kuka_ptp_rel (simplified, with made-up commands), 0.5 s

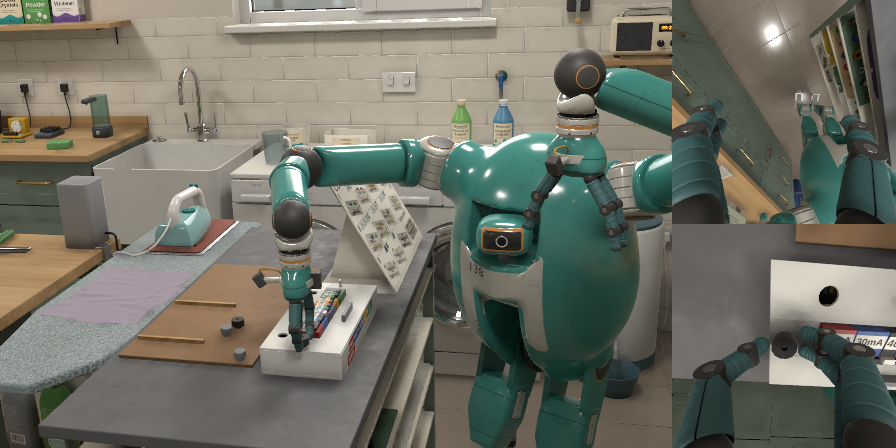R joints 94 52 -79 81 97 -85 -168, 536 -177 967, -1 1 -100, -81 -59 0, 32, tips 0 -25 145, 12 24 146, -12 24 146. L joints 118 81 -73 92 -63 113 -46, 409 305 1241, 0 0 -100, 0 -100 0, 126, tips 0 75 145, 12 -74 147, -12 -74 147. Torso joints 482. Base. Camera 1508 882 1647, -68 -67 -30, -69 72 -5

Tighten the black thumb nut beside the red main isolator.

R: PTP_REL {A1 -0.06, A2 0.21, A3 0.26, A4 0.28, A5 0.17, A6 0.23, A7 1.13}
R: GRIP(20.9)
R: SET_thumb({thumb_x 0.0, thumb_y 5.3, thumb_z -2.0})
R: SET_index({index_x 0.0, index_y -4.4, index_z -1.0})
R: SET_middle({middle_x 0.0, middle_y -4.1, middle_z -1.0})
